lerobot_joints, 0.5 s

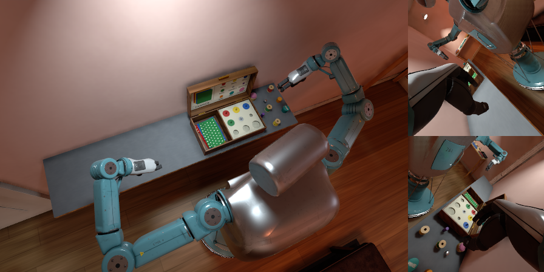R joints 89 69 -52 95 120 -96 -59, 454 -334 256, 11 0 -99, -2 100 0, 47, tips 15 16 124, 21 78 125, 4 77 125. L joints 114 98 -92 113 136 -87 -84, 337 371 202, 15 -16 -98, 16 98 -13, 30, tips 15 -16 124, 15 -78 125, 6 -43 74. Torso joints 249. Base. Camera 69 347 1136, 32 -23 -92, -40 -91 9
{"right_j1.pos": 89.4, "right_j2.pos": 68.7, "right_j3.pos": -51.6, "right_j4.pos": 94.8, "right_j5.pos": 119.7, "right_j6.pos": -95.8, "right_j7.pos": -59.1, "right_grip.pos": 49, "right_thumb_x.pos": 15.1, "right_thumb_y.pos": 15.9, "right_thumb_z.pos": 124.3, "right_index_x.pos": 21.2, "right_index_y.pos": 77.7, "right_index_z.pos": 125.3, "right_middle_x.pos": 4.0, "right_middle_y.pos": 77.4, "right_middle_z.pos": 125.2, "left_j1.pos": 114.0, "left_j2.pos": 98.4, "left_j3.pos": -91.5, "left_j4.pos": 112.7, "left_j5.pos": 136.2, "left_j6.pos": -86.9, "left_j7.pos": -83.6, "left_grip.pos": 31, "left_thumb_x.pos": 14.9, "left_thumb_y.pos": -15.6, "left_thumb_z.pos": 124.2, "left_index_x.pos": 15.2, "left_index_y.pos": -78.2, "left_index_z.pos": 125.3, "left_middle_x.pos": 6.0, "left_middle_y.pos": -43.4, "left_middle_z.pos": 74.5, "t1.pos": 248.8, "forward.pos": 0.0, "left.pos": 0.0, "turn_left.pos": 0.0}

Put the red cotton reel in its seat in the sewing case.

{"right_j1.pos": 83.3, "right_j2.pos": 70.1, "right_j3.pos": -54.5, "right_j4.pos": 89.4, "right_j5.pos": 114.8, "right_j6.pos": -88.3, "right_j7.pos": -65.2, "right_grip.pos": 48, "right_thumb_x.pos": 15.3, "right_thumb_y.pos": 15.8, "right_thumb_z.pos": 124.3, "right_index_x.pos": 21.9, "right_index_y.pos": 77.7, "right_index_z.pos": 125.3, "right_middle_x.pos": 4.0, "right_middle_y.pos": 77.3, "right_middle_z.pos": 125.2, "left_j1.pos": 115.5, "left_j2.pos": 103.4, "left_j3.pos": -91.9, "left_j4.pos": 116.3, "left_j5.pos": 129.6, "left_j6.pos": -81.1, "left_j7.pos": -68.1, "left_grip.pos": 31, "left_thumb_x.pos": 15.0, "left_thumb_y.pos": -15.7, "left_thumb_z.pos": 124.2, "left_index_x.pos": 15.3, "left_index_y.pos": -78.2, "left_index_z.pos": 125.3, "left_middle_x.pos": 5.7, "left_middle_y.pos": -43.6, "left_middle_z.pos": 74.3, "t1.pos": 252.1, "forward.pos": 0.0, "left.pos": 0.0, "turn_left.pos": 0.0}
